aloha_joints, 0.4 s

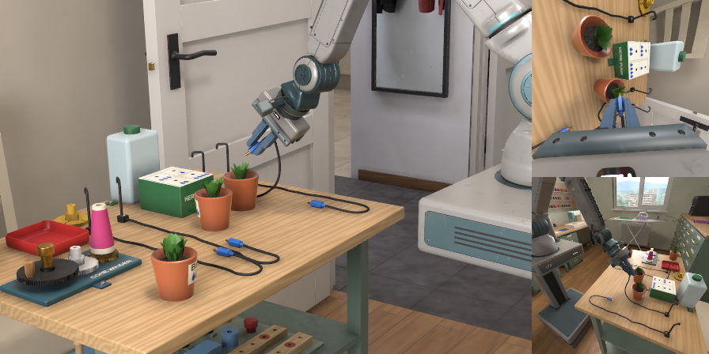R joints -10 36 -1 119 13 -19 79, 647 75 146, 70 3 -72, 71 9 69, 13. Torso joints 552. Base. Camera -555 1350 589, 65 -70 -28, -74 -67 -3
[-0.179, 0.629, -0.024, 2.073, 0.230, -0.333, 1.385, 0.12, 0.552, 0.000, 0.000, 0.000]

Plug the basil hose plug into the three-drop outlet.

[-0.376, 0.775, -0.209, 1.750, -0.024, -0.091, 0.986, 0.00, 0.553, 0.000, 0.000, -0.001]
